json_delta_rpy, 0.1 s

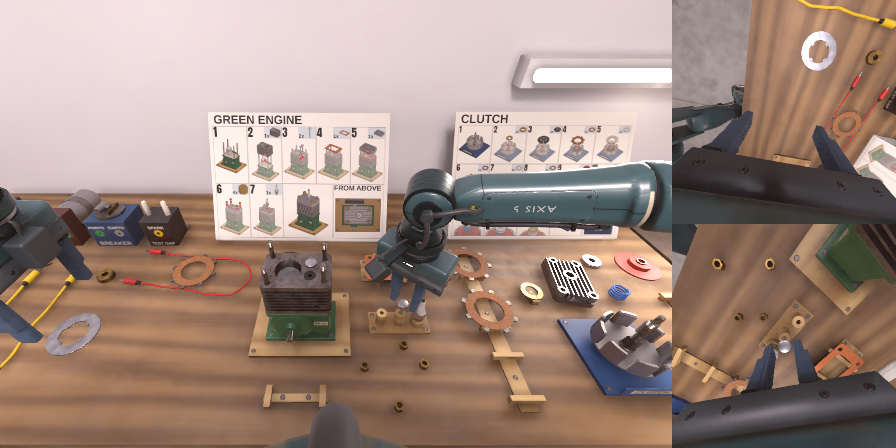R 425 -120 80, 0 0 -100, 62 79 0, 26. L 346 361 185, 0 0 -100, 100 -1 0, 84. Base. Head 0 40. Camera 114 0 507, 77 0 -64, 0 -100 0

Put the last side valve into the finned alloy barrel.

{"right": {"position": {"x": 0.1, "y": 0.4, "z": -2.6}}}
